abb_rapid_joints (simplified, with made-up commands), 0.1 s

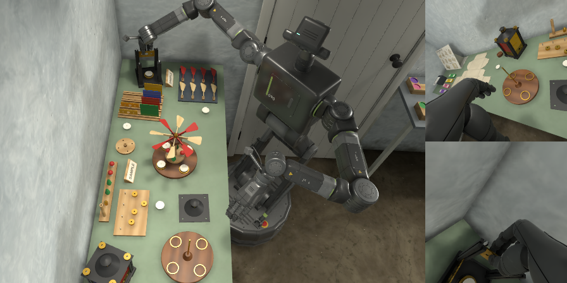R joints 36 100 -68 78 66 -69 110, 196 -778 146, 0 0 -100, -46 -89 0, 0, tips 14 39 124, 21 52 125, 4 53 126, -13 51 122, -28 50 110. L joints 86 53 -78 116 59 -81 62, 484 203 287, 0 0 -100, -100 0 0, 96, tips 15 12 123, 21 -106 124, 4 -106 125, -13 -107 122, -28 -104 102. Torso joints 364. Base. Camera 1057 492 1521, -45 -37 -81, -73 67 10
T_ROB_R: MoveAbsJ [35.9,100.3,-67.6,78.1,66.4,-69.2,110.1], v10, fine, tool0;
T_ROB_R: g_MoveTo 0.0;
T_ROB_R: Set_thumb [14.5,39.1,124.2];
T_ROB_R: Set_index [20.6,52.4,125.0];
T_ROB_R: Set_middle [4.2,52.7,125.7];
T_ROB_R: Set_ring [-13.4,50.7,122.3];
T_ROB_R: Set_little [-27.8,49.5,109.7];
T_ROB_L: MoveAbsJ [86.2,53.4,-77.9,115.6,59.1,-81.1,62.1], v10, fine, tool0;
T_ROB_L: g_MoveTo 96.0;
T_ROB_L: Set_thumb [15.1,12.0,123.1];
T_ROB_L: Set_index [21.1,-105.7,124.2];
T_ROB_L: Set_middle [4.0,-106.2,125.3];
T_ROB_L: Set_ring [-12.5,-106.9,121.5];
T_ROB_L: Set_little [-28.1,-104.4,102.2];
Set_torso [363.7];
Set_base [0.0,0.0,0.0];

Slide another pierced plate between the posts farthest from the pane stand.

T_ROB_R: MoveAbsJ [34.3,96.8,-69.6,75.5,65.5,-66.4,113.1], v200, fine, tool0;
T_ROB_R: Set_thumb [14.4,52.9,119.1];
T_ROB_R: Set_index [20.6,43.6,122.1];
T_ROB_R: Set_middle [4.3,51.3,125.1];
T_ROB_R: Set_ring [-11.3,43.5,119.2];
T_ROB_R: Set_little [-27.5,50.2,109.6];
